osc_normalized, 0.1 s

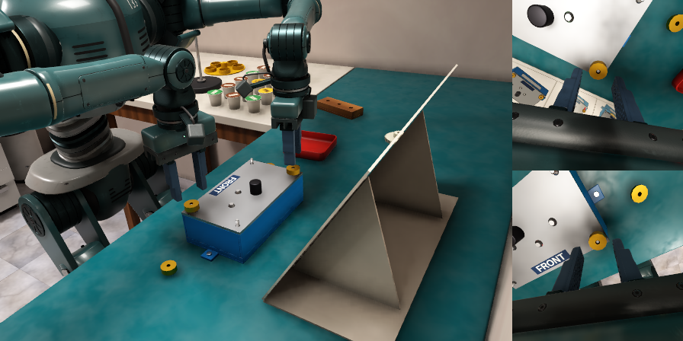R 350 -97 114, -1 1 -100, -29 -96 0, 40. L 448 94 114, 0 0 -100, -27 96 0, 41. Base. Camera 806 -548 487, -50 72 -49, 84 54 -7

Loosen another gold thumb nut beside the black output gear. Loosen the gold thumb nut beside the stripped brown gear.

[0.000, 0.000, 0.000, 0.000, 0.003, -0.003, 0.27, 0.000, 0.000, 0.000, 0.000, 0.000, 0.000, 0.26, 0.000, 0.000, 0.000]
